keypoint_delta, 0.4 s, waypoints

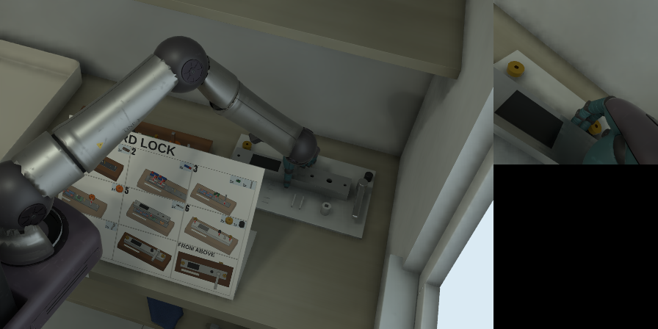R 212 1109 1019, 0 100 0, 29 0 96, 66, tips 15 6 124, 24 88 126, 6 87 125, -10 40 66, -22 39 60. Base. Camera 1938, 7 73 68, 100 -9 0

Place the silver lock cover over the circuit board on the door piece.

R500500500504500513496500487t500507500i500493500m500491500r500500500l500499500
